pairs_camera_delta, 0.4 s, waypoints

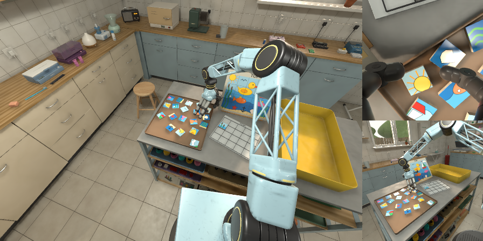R 217 -81 1078, 13 77 63, -82 44 -36, 50, tips 0 -38 159, 30 125 157, 0 35 161, -30 121 160. Base. Camera 844, 0 -63 -78

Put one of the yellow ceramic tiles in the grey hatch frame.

position x=-10 y=-20 z=+29 rotation rx=-1.3 ry=-16.1 rz=-17.6 thumb thumb_x=+0 thumb_y=+0 thumb_z=+0 index index_x=+0 index_y=+1 index_z=+0 middle middle_x=+0 middle_y=-1 middle_z=+0 ring ring_x=+0 ring_y=+3 ring_z=-3 | base forward=+0 left=+0 turn_left=+0.0
